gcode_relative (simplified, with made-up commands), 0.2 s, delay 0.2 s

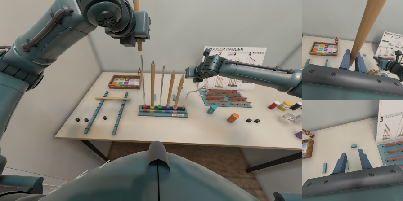R 627 -199 967, 74 3 -67, 4 -100 0, 35. L 514 64 1185, 86 -17 -48, -18 -98 3, 15. Base. Head 3 46. Camera 110 4 1285, 70 3 -72, 5 -100 0

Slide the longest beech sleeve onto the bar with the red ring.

T2 G91 G1 X-0.4 Y-0.3 Z-0.2 A0.0 B-0.5 C0.0 S0.0
